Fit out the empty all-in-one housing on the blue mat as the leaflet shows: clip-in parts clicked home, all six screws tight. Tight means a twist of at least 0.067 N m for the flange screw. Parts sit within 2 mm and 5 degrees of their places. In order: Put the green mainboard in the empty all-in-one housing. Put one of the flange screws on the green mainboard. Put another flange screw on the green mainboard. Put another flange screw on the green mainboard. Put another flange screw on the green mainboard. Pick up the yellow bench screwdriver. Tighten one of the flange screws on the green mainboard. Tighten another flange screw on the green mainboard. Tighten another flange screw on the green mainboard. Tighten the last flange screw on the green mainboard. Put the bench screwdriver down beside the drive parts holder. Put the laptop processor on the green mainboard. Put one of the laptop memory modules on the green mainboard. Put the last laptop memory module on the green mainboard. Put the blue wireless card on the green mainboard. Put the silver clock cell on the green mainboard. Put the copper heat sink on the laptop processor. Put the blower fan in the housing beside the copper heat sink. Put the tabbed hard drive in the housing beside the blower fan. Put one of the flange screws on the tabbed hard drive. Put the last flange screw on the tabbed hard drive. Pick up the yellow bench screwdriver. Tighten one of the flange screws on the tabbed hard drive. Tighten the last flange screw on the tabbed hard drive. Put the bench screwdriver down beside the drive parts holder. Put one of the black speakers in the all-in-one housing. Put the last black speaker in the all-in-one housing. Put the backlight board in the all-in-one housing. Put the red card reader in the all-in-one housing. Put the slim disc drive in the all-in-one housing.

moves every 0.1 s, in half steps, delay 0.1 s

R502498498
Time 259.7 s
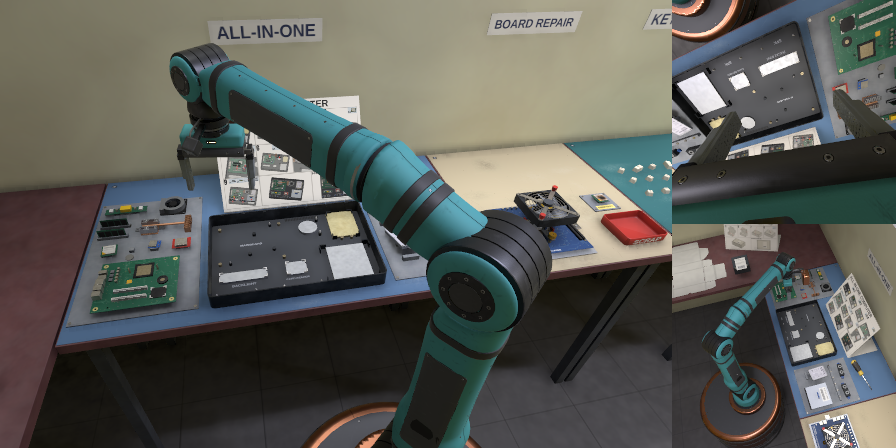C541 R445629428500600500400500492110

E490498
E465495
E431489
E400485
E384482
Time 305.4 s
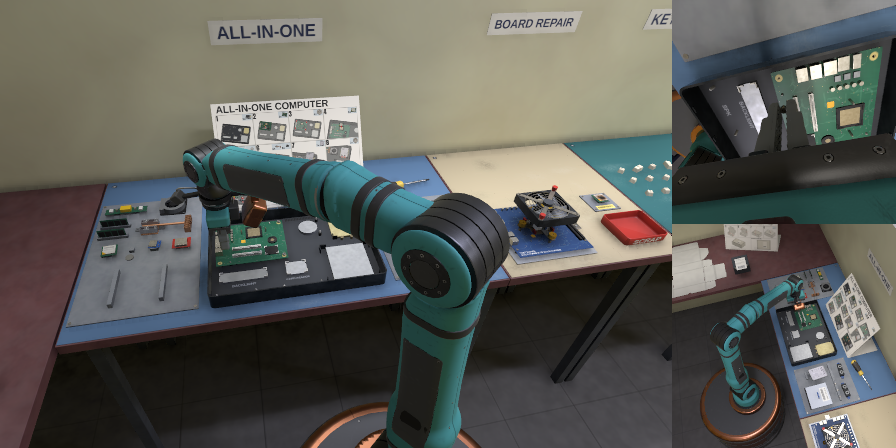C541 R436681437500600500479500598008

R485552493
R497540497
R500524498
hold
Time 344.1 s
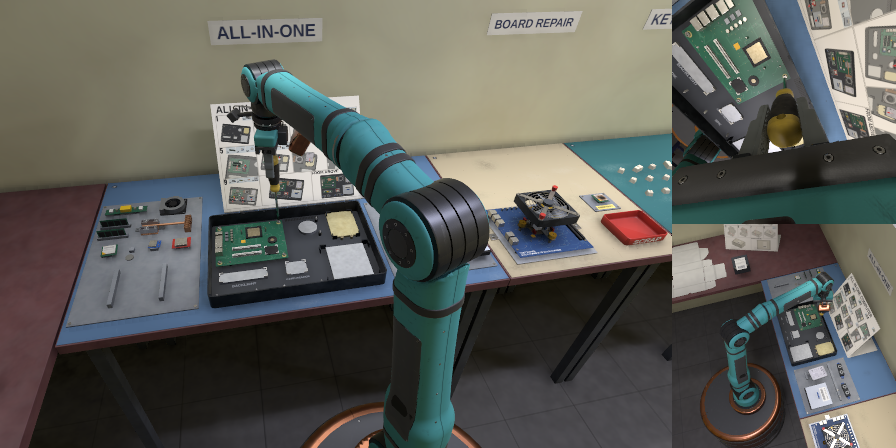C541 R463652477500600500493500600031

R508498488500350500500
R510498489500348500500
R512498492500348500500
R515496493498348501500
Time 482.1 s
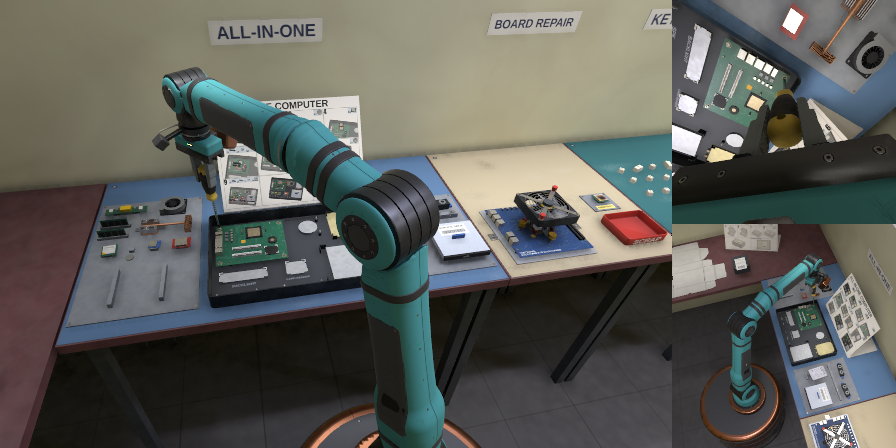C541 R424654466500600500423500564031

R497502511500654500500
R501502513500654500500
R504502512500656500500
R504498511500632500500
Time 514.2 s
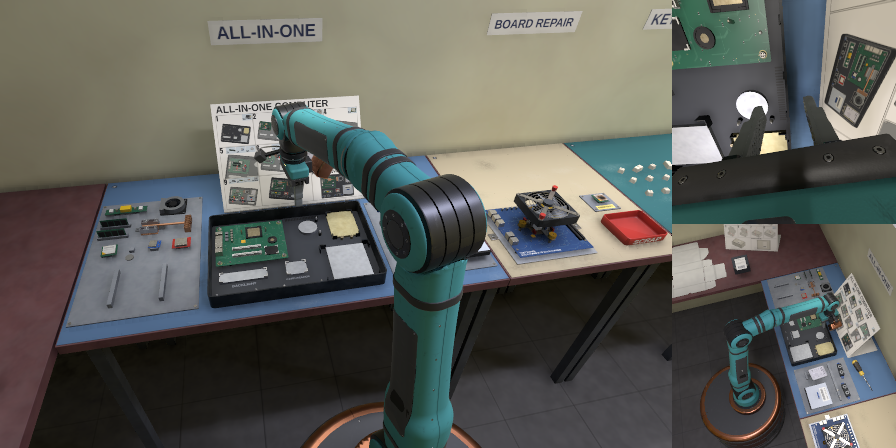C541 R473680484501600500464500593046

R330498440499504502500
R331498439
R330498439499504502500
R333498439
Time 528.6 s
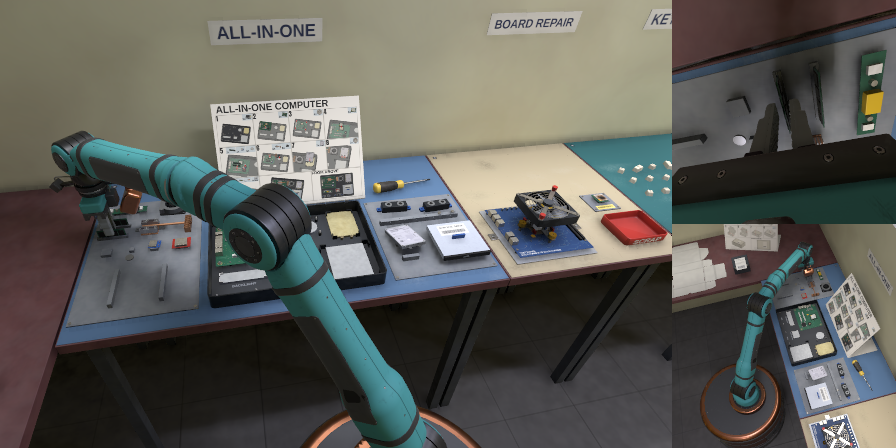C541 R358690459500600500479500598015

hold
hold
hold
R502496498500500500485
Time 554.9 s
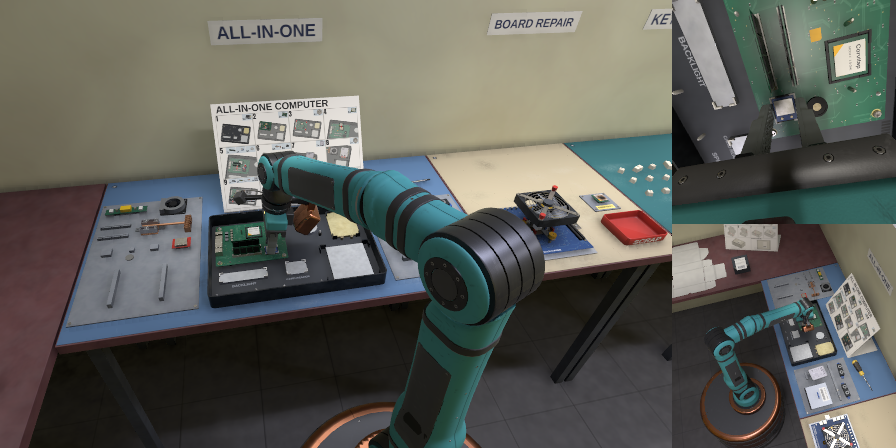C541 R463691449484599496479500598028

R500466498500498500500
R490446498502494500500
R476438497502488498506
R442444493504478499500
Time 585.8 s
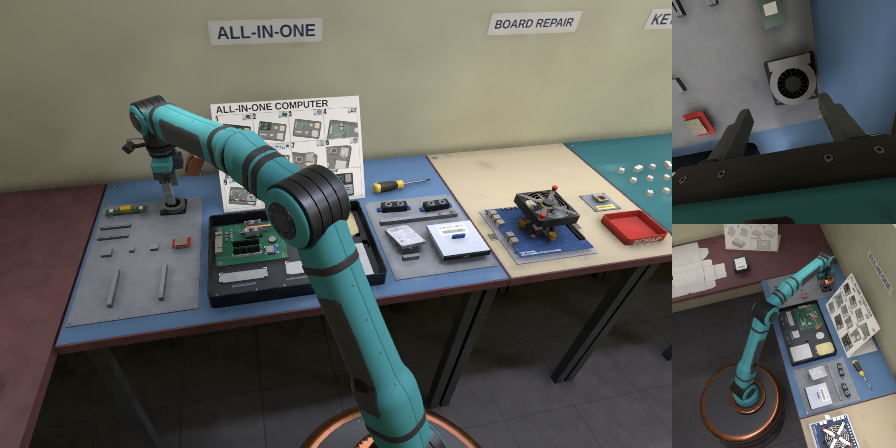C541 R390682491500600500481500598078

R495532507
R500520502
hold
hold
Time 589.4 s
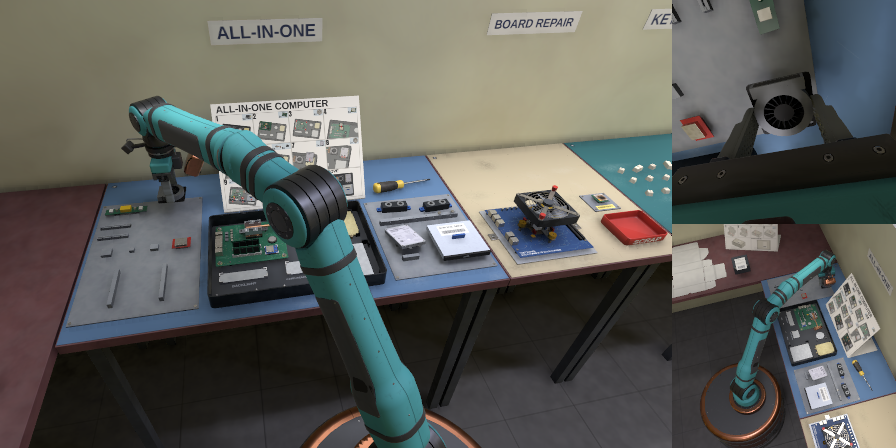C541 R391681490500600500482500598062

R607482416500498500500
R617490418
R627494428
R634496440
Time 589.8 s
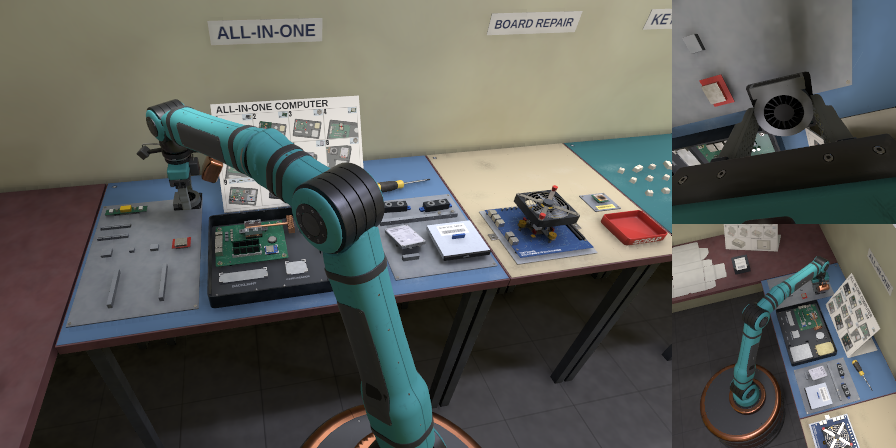C541 R407678478499600500481500598062

R639496455
R643496468500498498500
R646498481
R646498492
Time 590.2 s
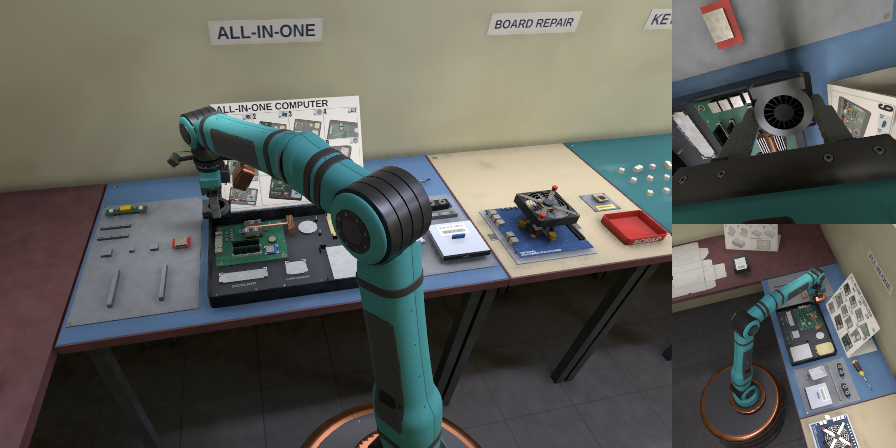C541 R429678471499600500481500598062

R647498499500498500500
R646496503
R646496505
R645496508
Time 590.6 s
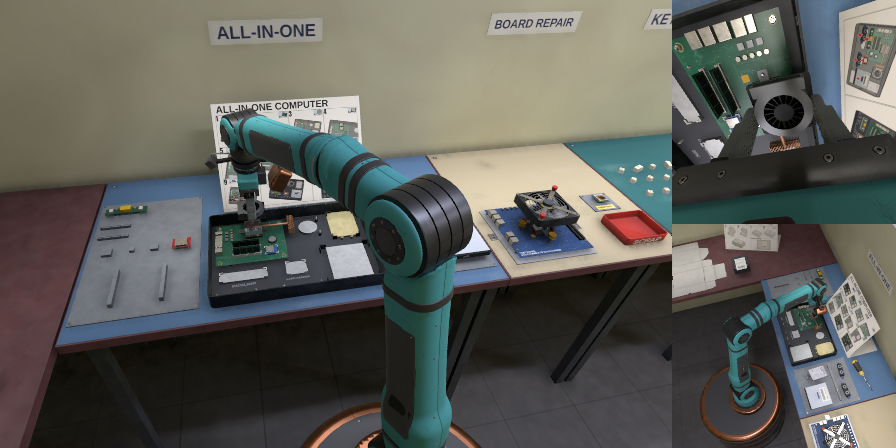C541 R452678471499600500480500598062

R645500508500498498500
R641502509
R627512506
R607524505
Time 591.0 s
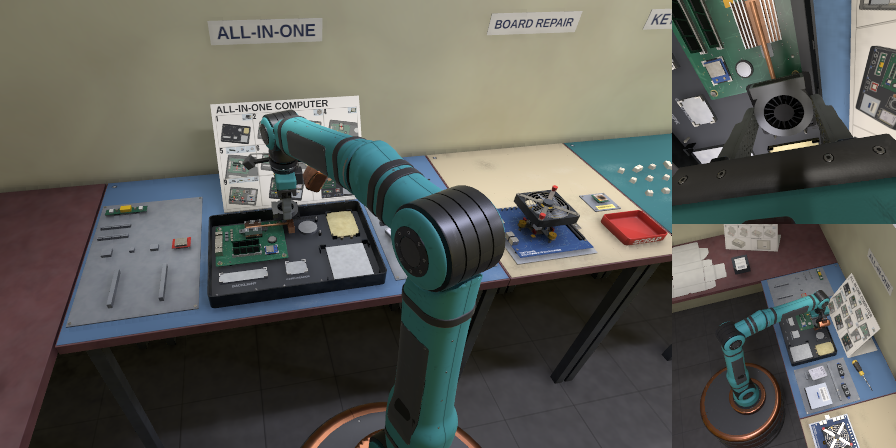C541 R474679473499600500479500598062

R573538503
R543548501
R518546500
R508538500
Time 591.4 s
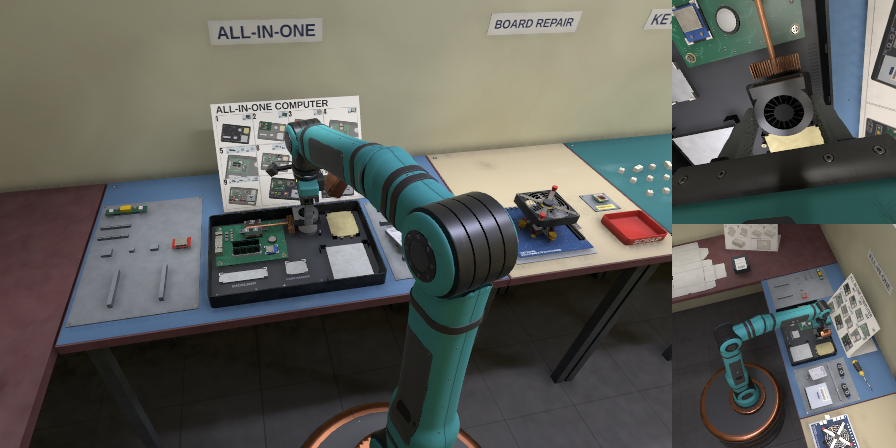C541 R485685473500600500479500598062

R504522499
hold
hold
hold
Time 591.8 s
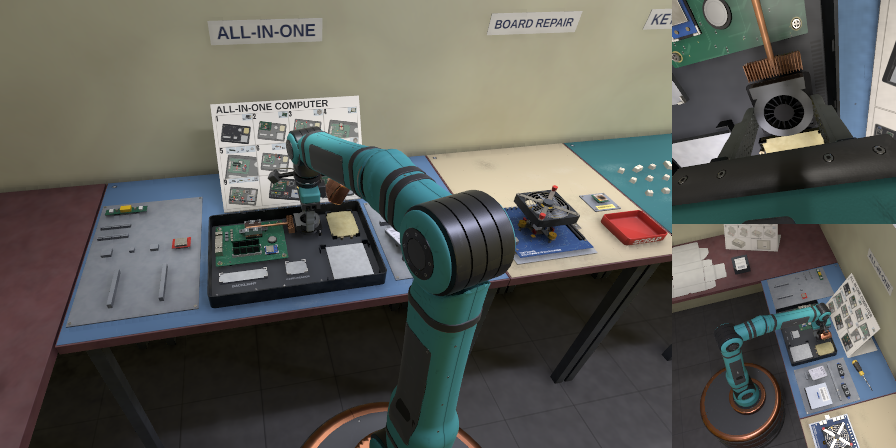C541 R486689473500600500479500598062

hold
R500502500
R500506500
R500510500
R500510498
R500510498
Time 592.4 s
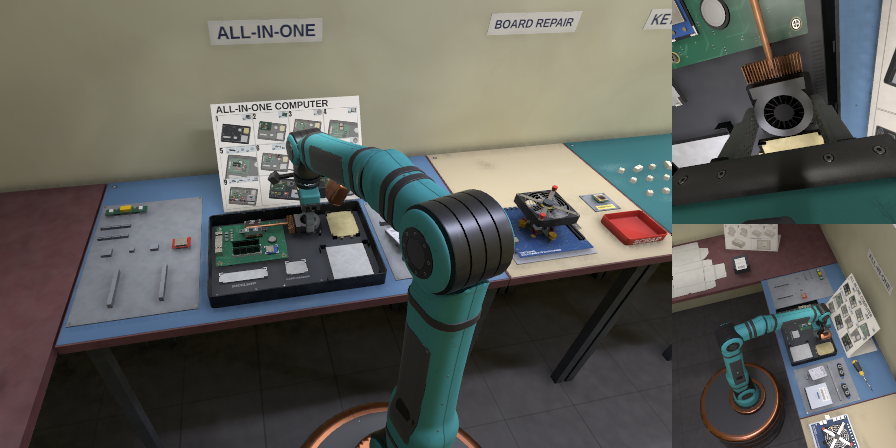C541 R486690473500600500479500598062

R500510498
R500510498
R500510498
R502514498
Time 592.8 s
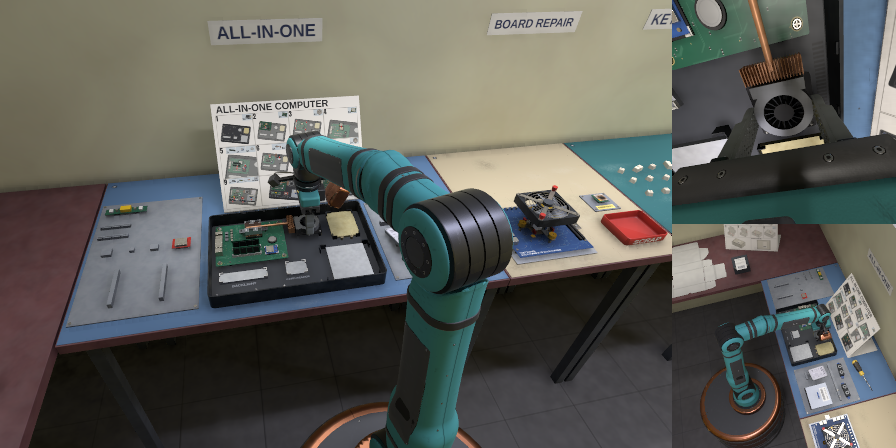C541 R486692473500600500479500598062

R502522498500500502500
R502530498
R502538498
hold
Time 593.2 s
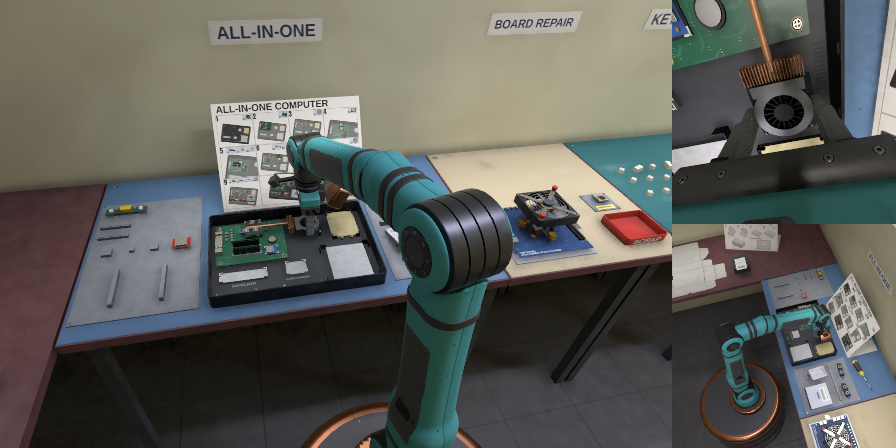C541 R486693473499600500479499598062

R500534498
R500518498
R500504498
R500496498
R500492498
hold
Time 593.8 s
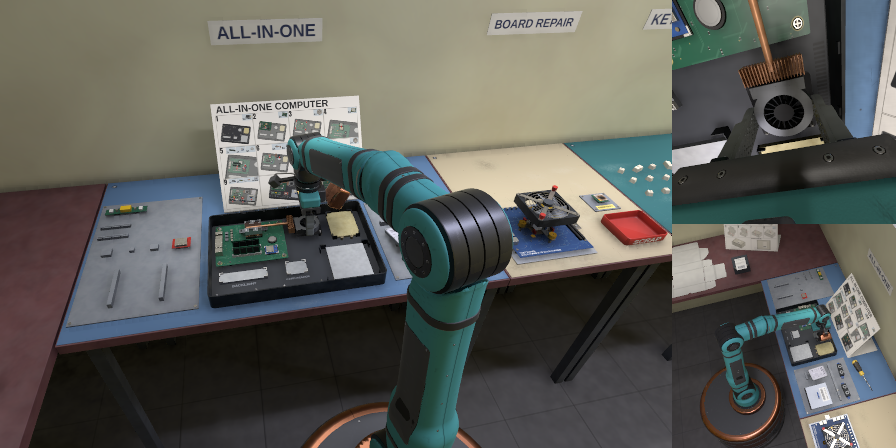C541 R486693473499600500479500598062

hold
hold
R500492498500500500510
R502492498500500500508
hold
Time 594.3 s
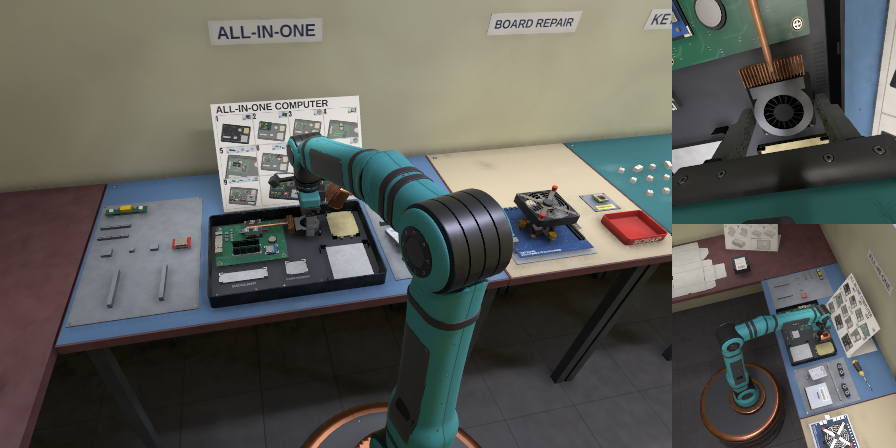C541 R485692473499600500479500598071

R502496498
R500494498
R500480498
R502462498500498500500
R513444499500490500500
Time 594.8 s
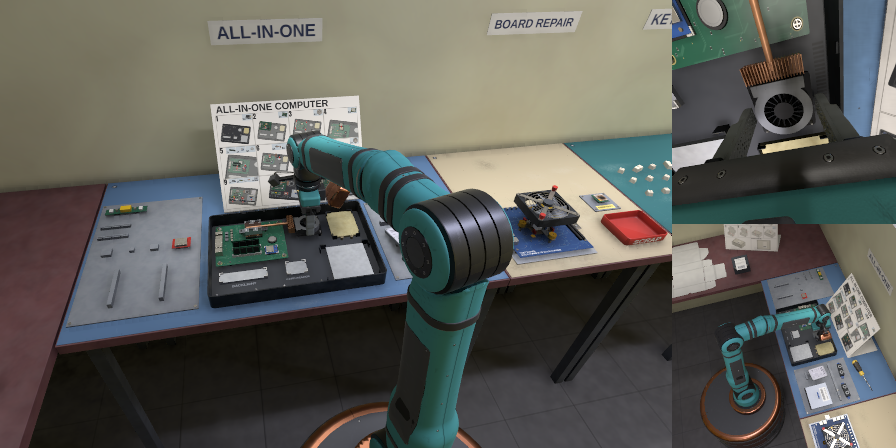C541 R486692473499600500479500598070

R529434496498478500514
R561442492494458499500
R590456487492438500500
R615472483489420501500
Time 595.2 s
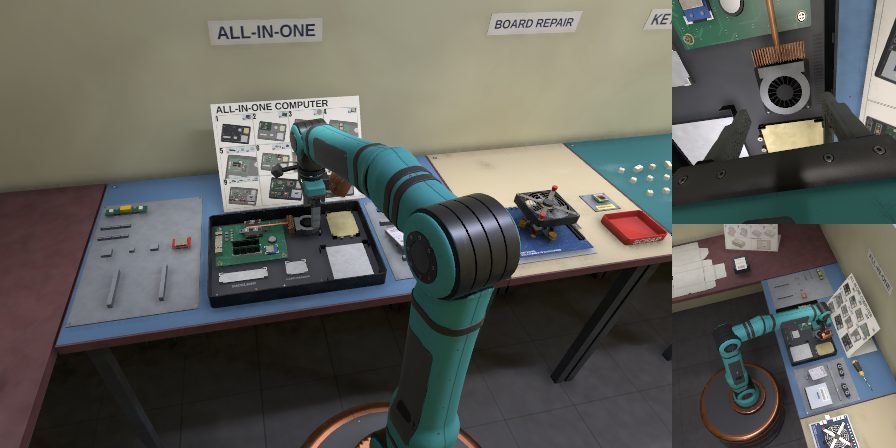C541 R489683473500600499469501595084

R626484479488410503500
R628492480486404504500
R626498481486400505500
R624498481486398506500
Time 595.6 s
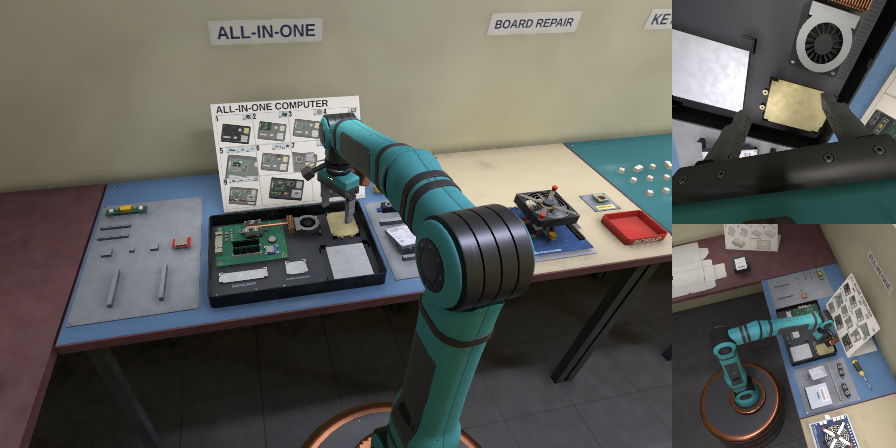C541 R508680471500600493431505572084

R625498481485400507500
R625498481484402509500
R624500482485406510500
R617504482486412512500
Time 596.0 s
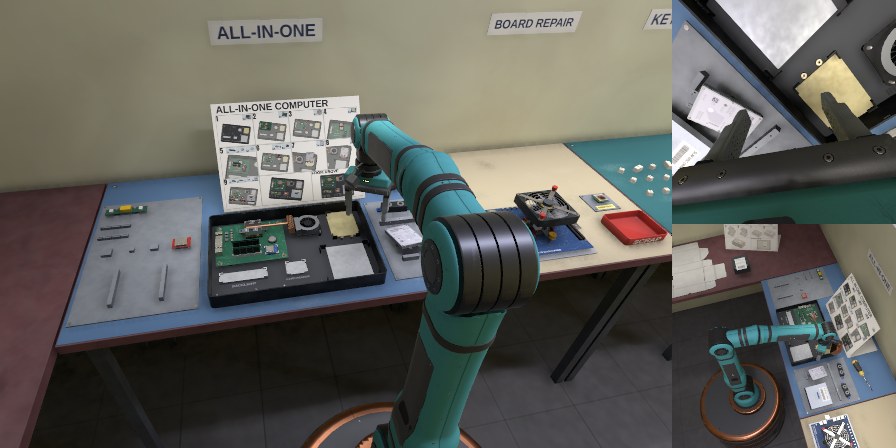C541 R527680468502599485403506525084

R609508483487422512500
R592518486490436510500
R576528488491450507500
R549532491493466505500
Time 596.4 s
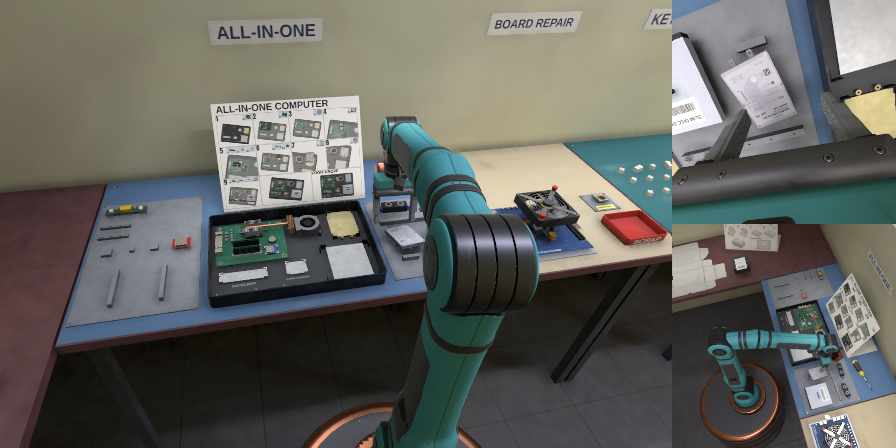C541 R545681466504598480402500481084

R526530495495478503500
R511520497
hold
hold
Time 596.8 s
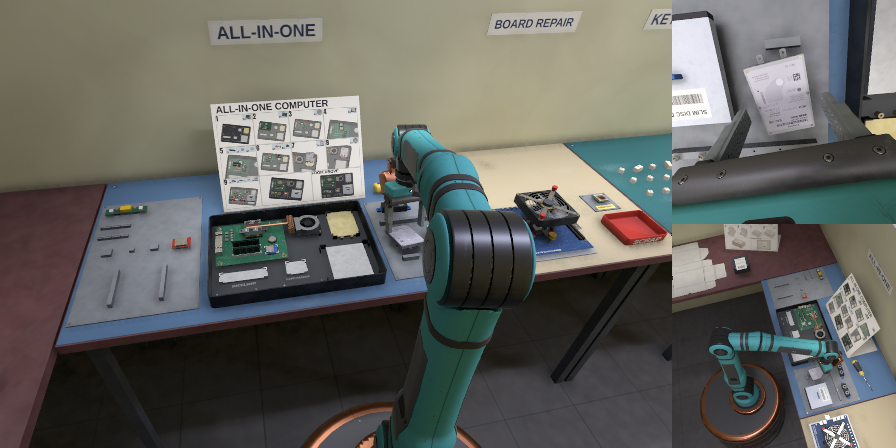C541 R551686465504597477406496465084

hold
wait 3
R497498497
hold
hold
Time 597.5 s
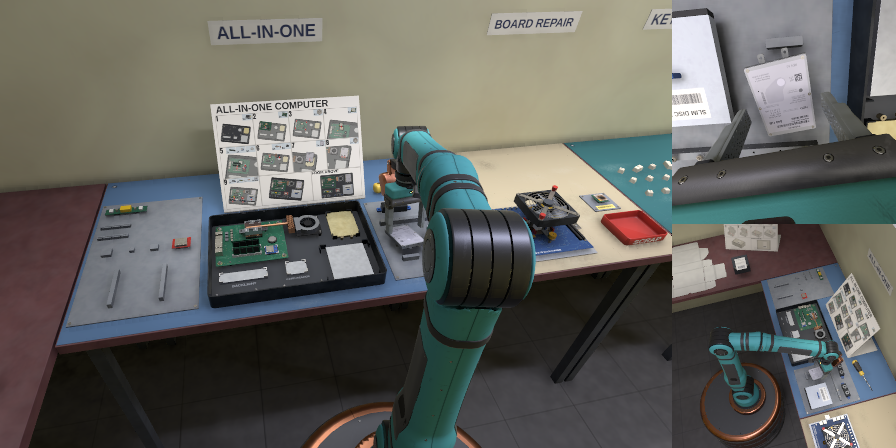C541 R551687465505597477406496465084

hold
R500498500
hold
hold
R501506496
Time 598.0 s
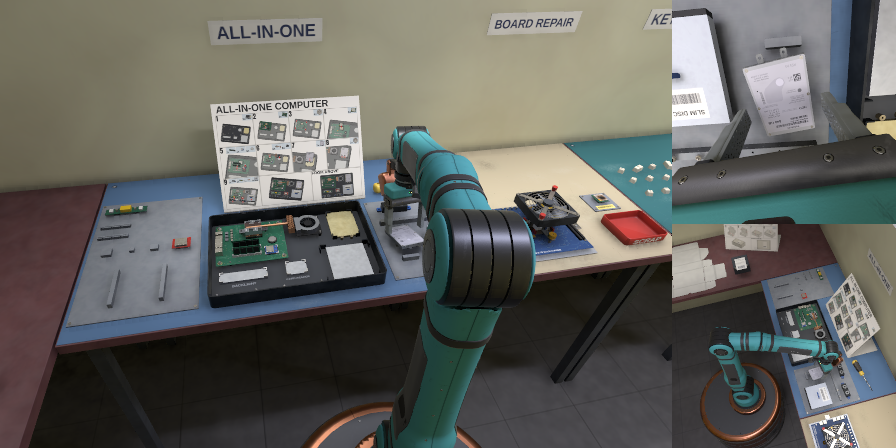C541 R551687465505597477406496465084

R502512494
R502520494
R502522494503500499500
R502522494
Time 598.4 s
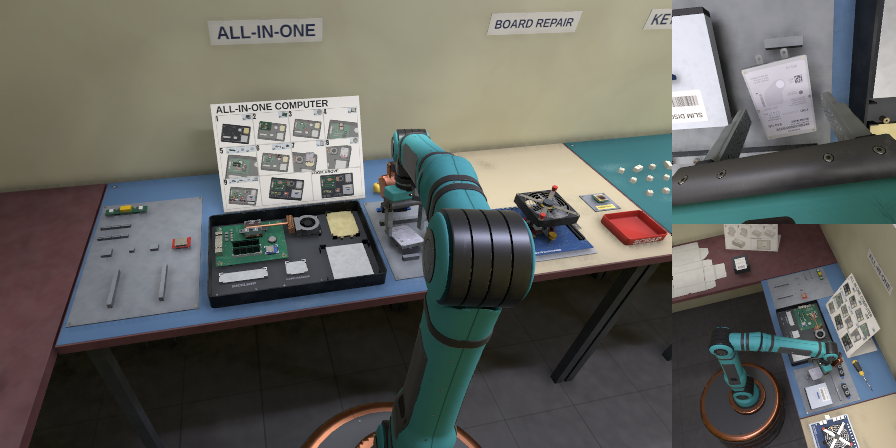C541 R551689464505597477406496465084

R500518494
R500514494
R500510496
hold
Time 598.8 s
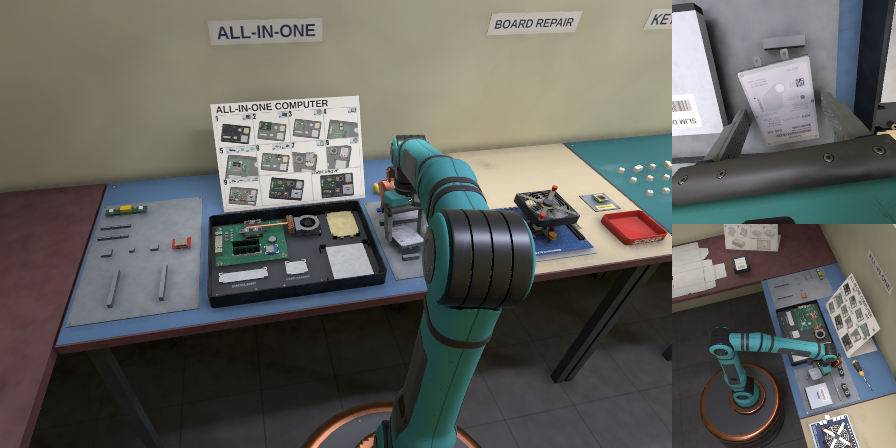C541 R551692464505597478406497465084

hold
R501498498
R501498498500500500460
R501498498500500500460
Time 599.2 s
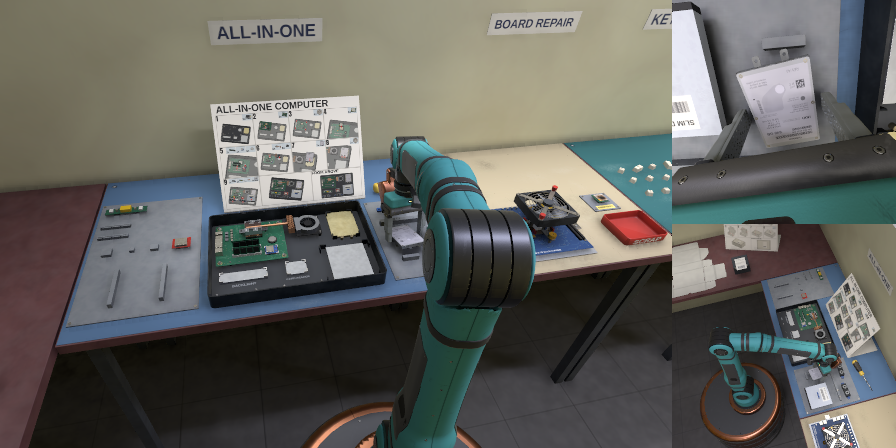C541 R551693464505597478406497465084

R501498498500500500460
R501498498500500500490
R499498497500500500490
R499498497500500500490
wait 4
R501484498
R501466498
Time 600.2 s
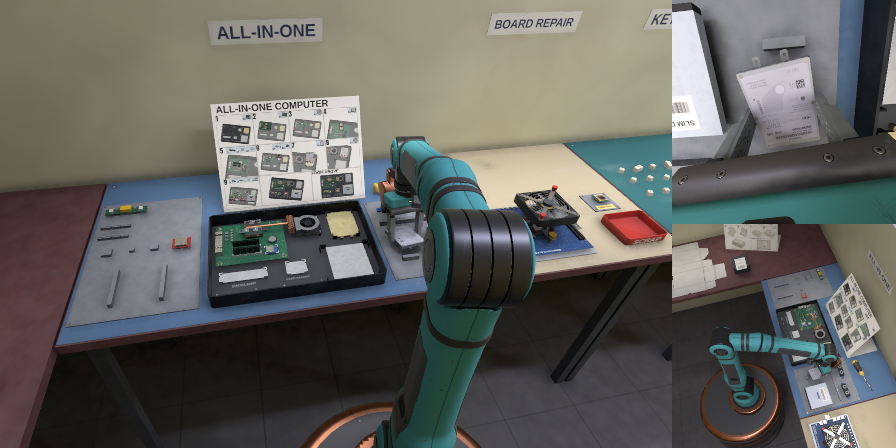C541 R551693464505597478406497465069

R501442498
R496426499
R478426507502502501500
R456436514506504500500
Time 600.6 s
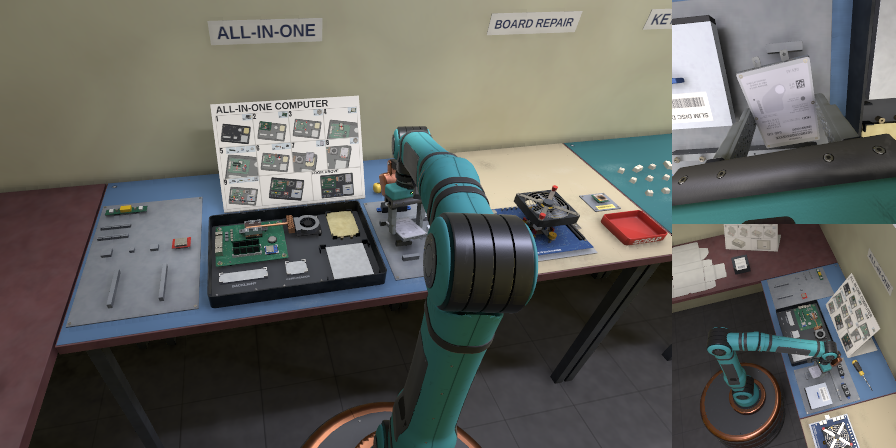C541 R551684464505597478406497465069

R424458525510508502500
R398476533516510502500
R379490542518512502500
R369500544520514503500
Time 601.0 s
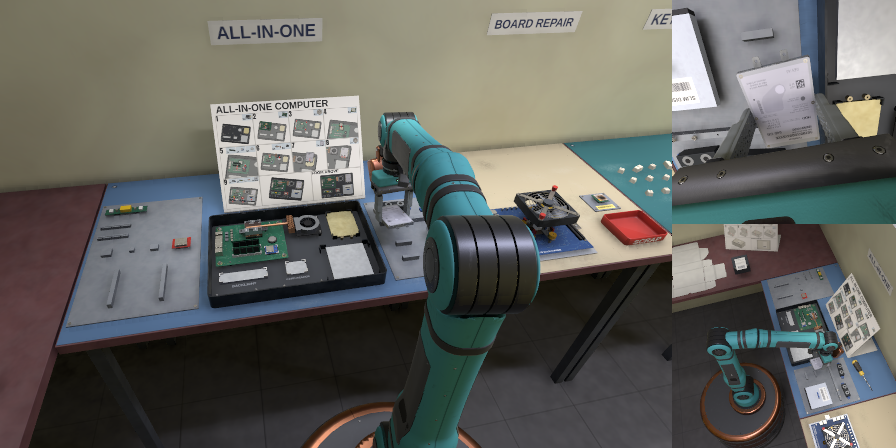C541 R540678468504599484405499469069

R368508546522514505500
R372516543521512506500
R390524538519510505500
R409536530515510504500
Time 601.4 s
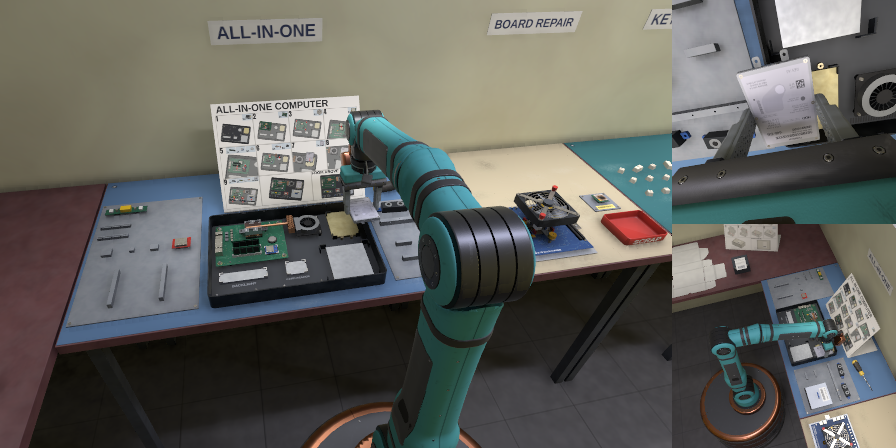C541 R519679475502600494403500475069

R439548520
R467554511505504503500
R487548503
R496536499
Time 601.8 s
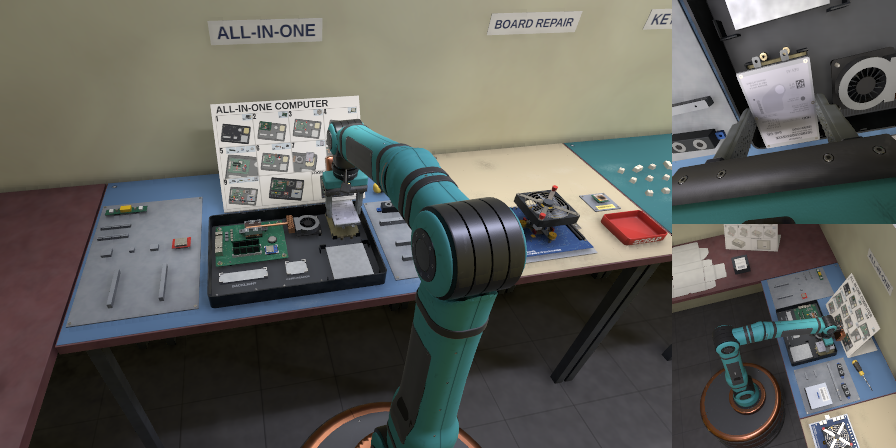C541 R510687478500600499402500479069

hold
hold
R500502498
hold
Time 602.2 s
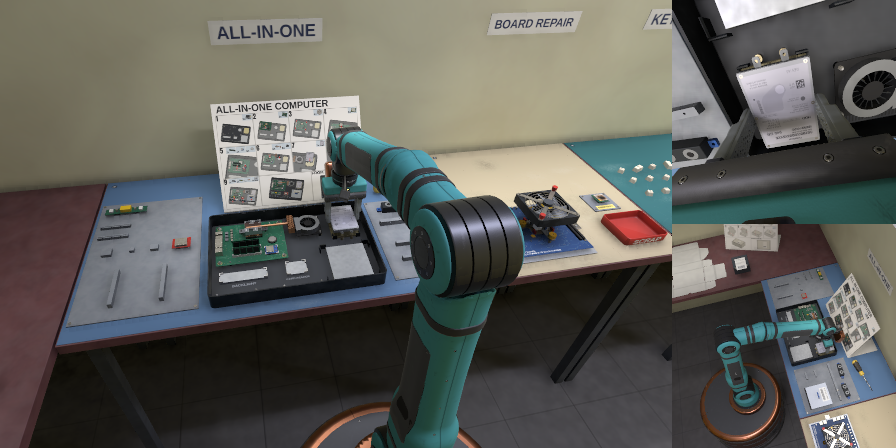C541 R509691478500600500402500479069

hold
hold
R502500498
R502504498
R502508498
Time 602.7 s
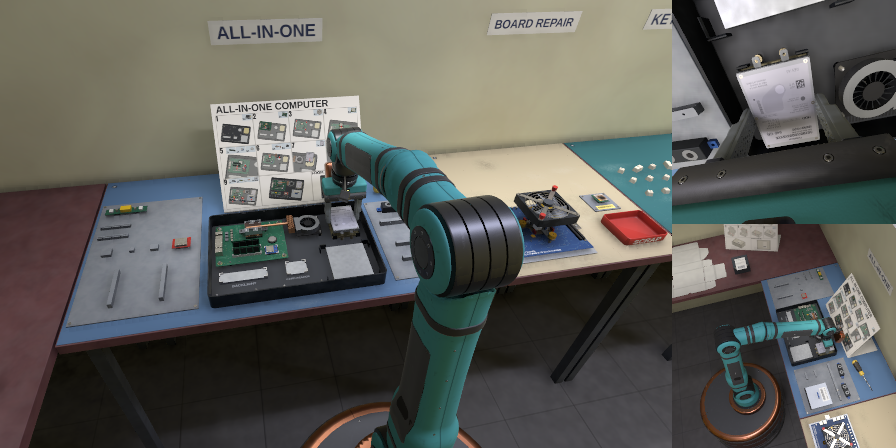C541 R509691478500600500402500479069

R500508498
R500508498
R500506498
R500506498
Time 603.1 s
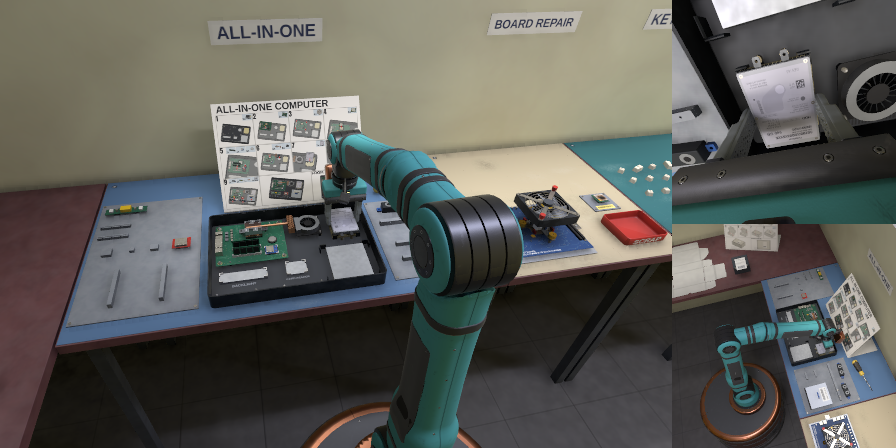C541 R509693478500600500402500479069

R500506498
R500504498
R500502498
hold
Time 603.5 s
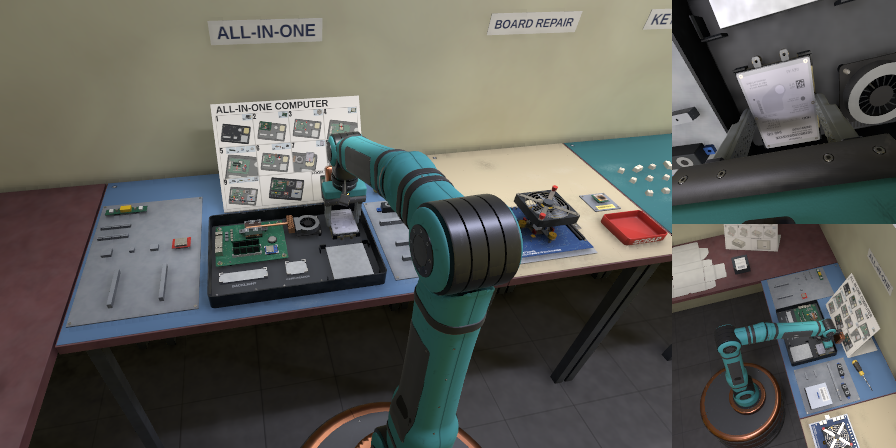C541 R509694478500600500402500479069

hold
hold
R500500498500500500510
R500500498500500500505
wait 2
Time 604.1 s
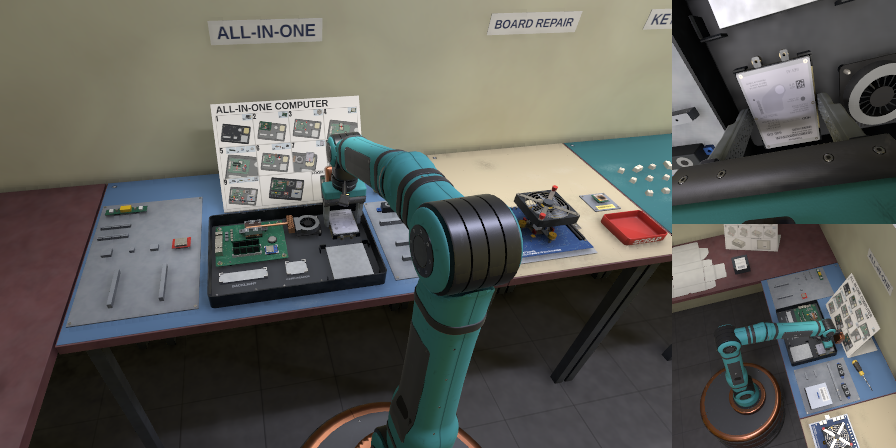C541 R509694478500600500402500479074

R500496498
R500482498
R502464498
R504440499
R512426501500500500460
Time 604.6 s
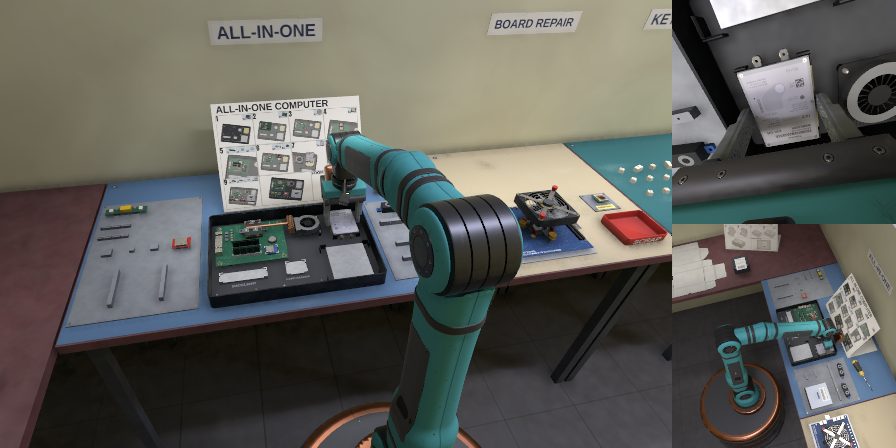C541 R509693478500600500402500479074

R540430505500500500460
R572442507500500500460
R606462511500500500467
R630478514
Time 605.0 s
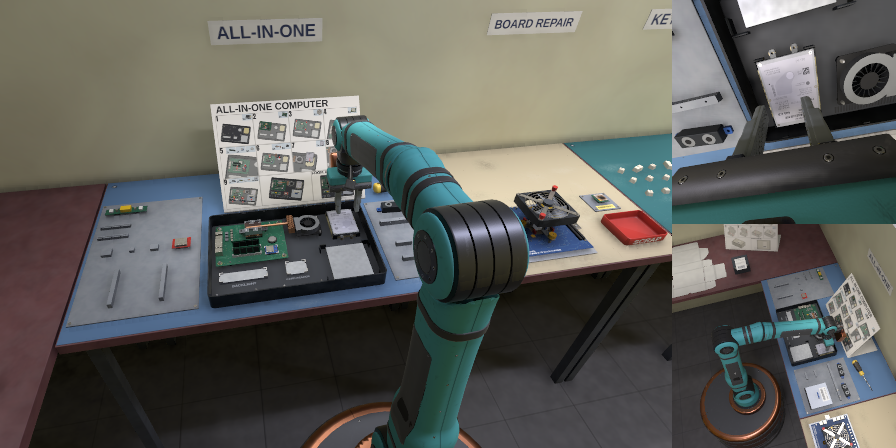C541 R514682479500600500402500479032

R642488516
R648494518
R650496518
R650498516
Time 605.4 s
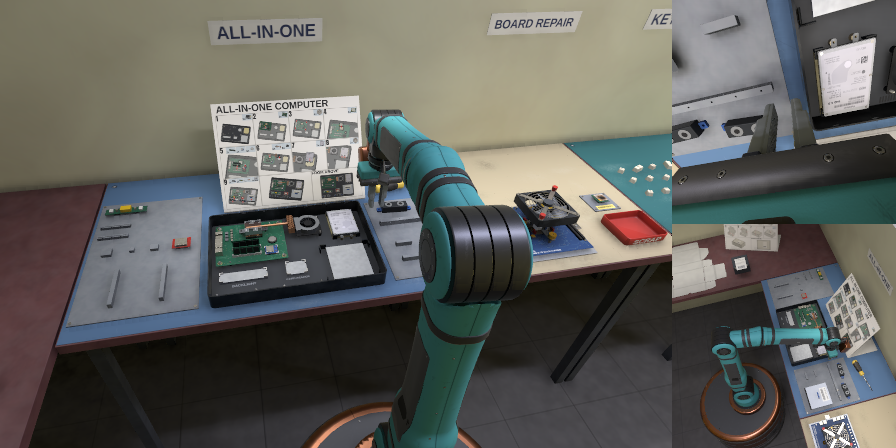C541 R535680482499600500402499479018

R650500516
R648500516
R640504516
R626508515
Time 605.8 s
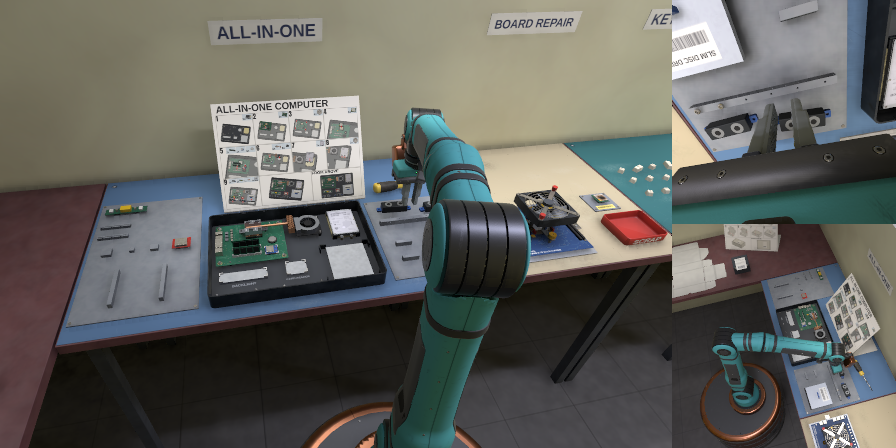C541 R558680485499600500402499479018

R604516512
R582524509
R552528505
R531526500
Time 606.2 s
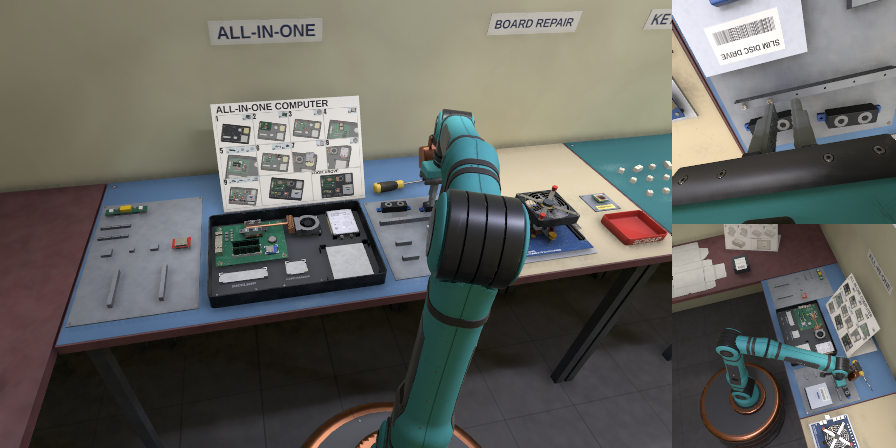C541 R576682487499600500402499479018

R513518499
hold
R500502498
hold
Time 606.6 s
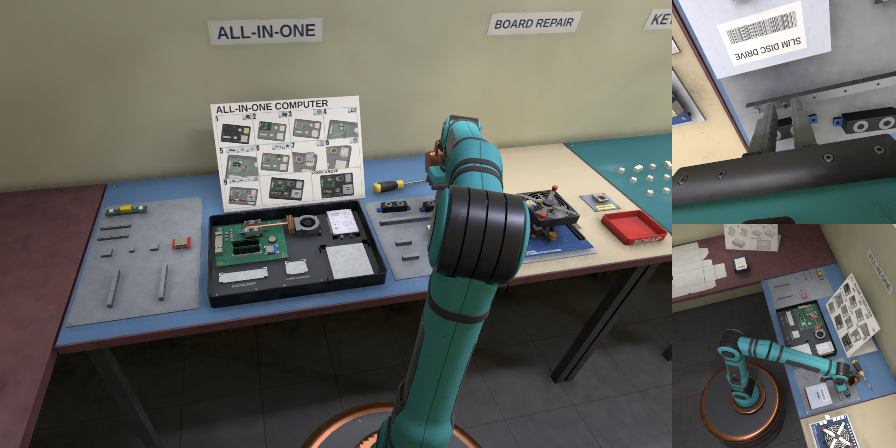C541 R580686487500600500402500479018

hold
hold
R498504500
R498512500
R500518500
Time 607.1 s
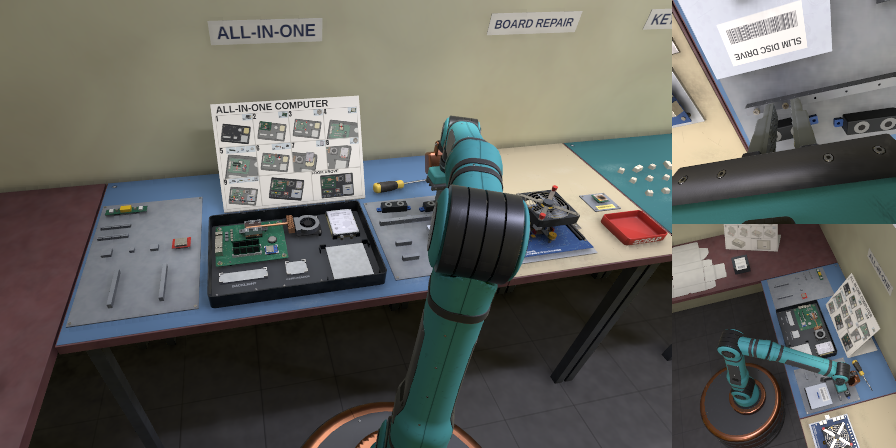C541 R580686487500600500402500479018

R500522498
R500520498
R498520498
R498514498
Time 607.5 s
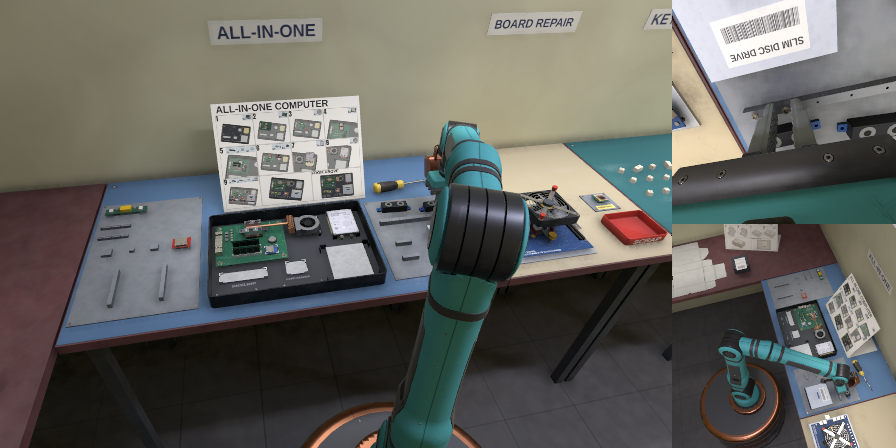C541 R580690488500600500402500479018

R498510498
hold
hold
hold
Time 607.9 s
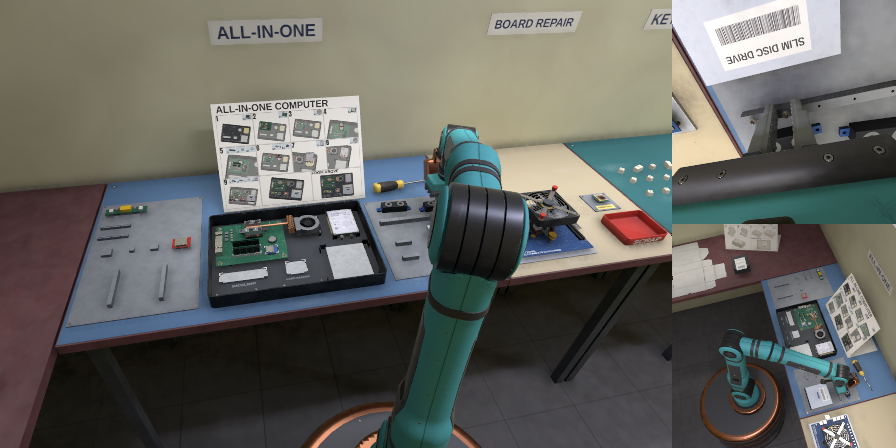C541 R580692487500600500402500479018

R500498498500500500496
hold
R498498498500500500496
R498498500500500500496
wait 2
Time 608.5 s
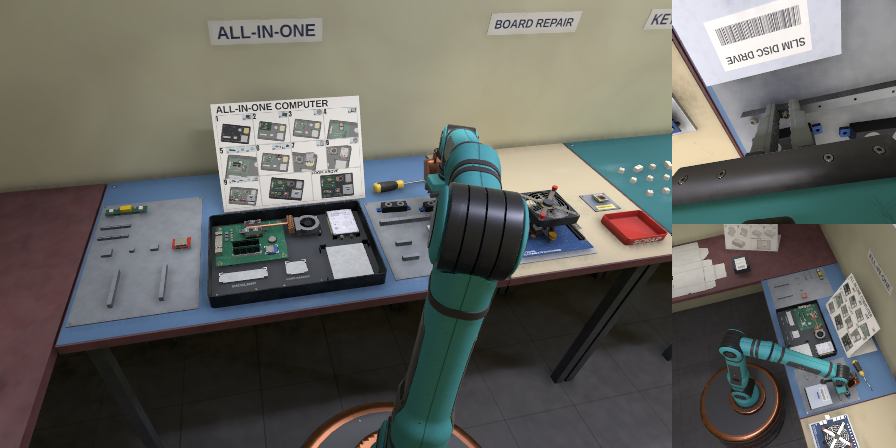C541 R580692487500600500402500479014

hold
R498496498500500500497
hold
hold
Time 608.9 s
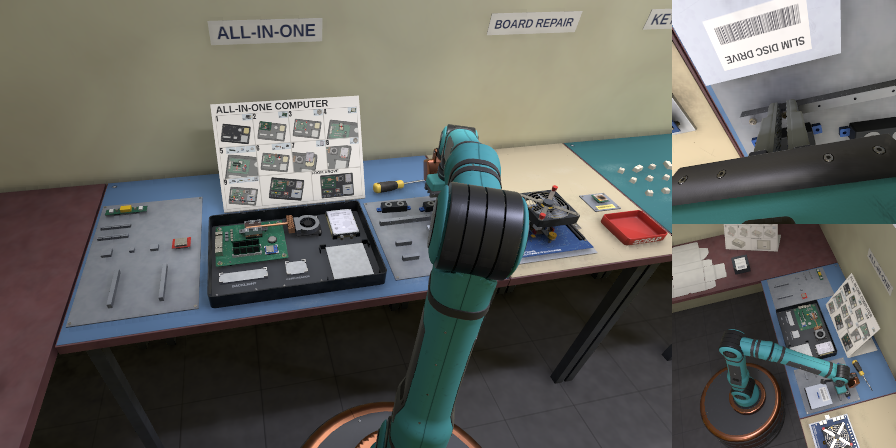C541 R580692488500600500402500479008

hold
R500498498
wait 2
R498482498
R498464498
R495442497
R485430493
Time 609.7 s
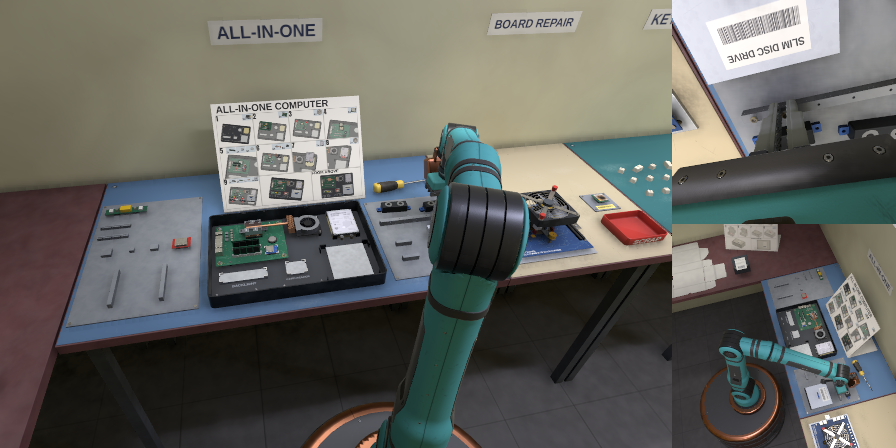C541 R580690488500600500402500479008

R457434482
R426446472
R396466461
R375480455
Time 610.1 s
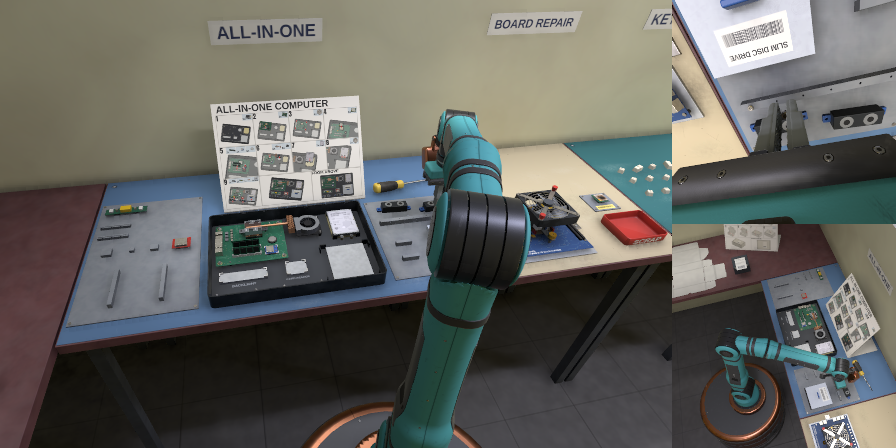C541 R575680486500600500402500479008

R365490450
R362494450
R360498447
R360498447
